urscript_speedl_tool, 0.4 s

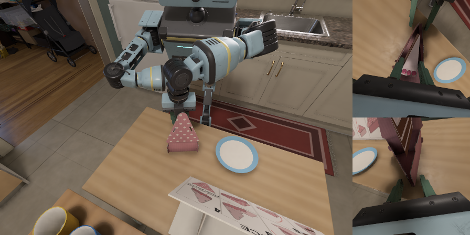R 5 579 500, 1 56 -83, -100 -1 -2, 44. L -1 470 400, 2 100 0, 100 -2 1, 37. Base. Camera 609, -2 75 66, 100 3 0

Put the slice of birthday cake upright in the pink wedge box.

speedl(in_tool([0.000, 0.000, 0.000, 0.00, 0.00, 0.00]), a=5) # right
rq_move(152) # right
speedl(in_tool([0.006, 0.007, 0.029, 0.00, 0.00, -0.02]), a=5) # left
rq_move(174) # left
set_base([0.000, 0.000, 0.000])
